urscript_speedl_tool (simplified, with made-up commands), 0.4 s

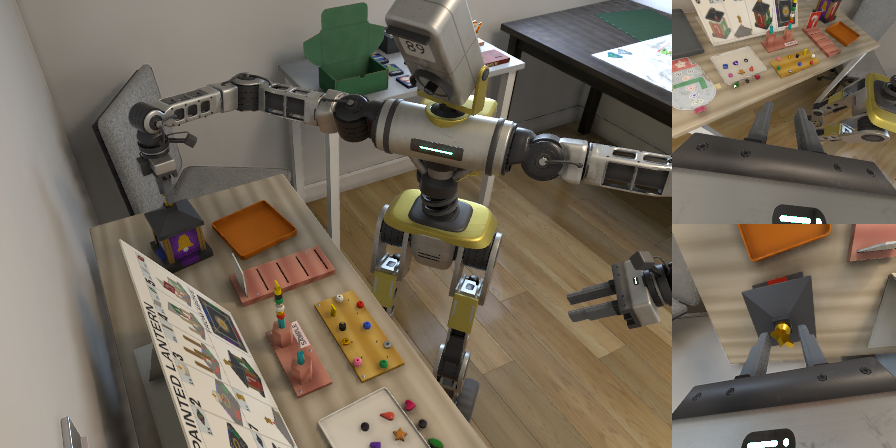R -429 805 1095, 0 100 0, 56 0 -83, 40. L 415 741 657, -79 58 20, 25 1 97, 32. Base. Camera 1003, -1 64 77, 100 1 0

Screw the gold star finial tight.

right: speedl(in_tool([-0.001, 0.000, 0.000, 0.00, 0.00, -0.02]), a=5)
right: rq_move(255)
left: speedl(in_tool([0.000, 0.000, 0.000, 0.00, 0.00, 0.00]), a=5)
left: rq_move(182)
set_base([0.000, 0.000, 0.000])
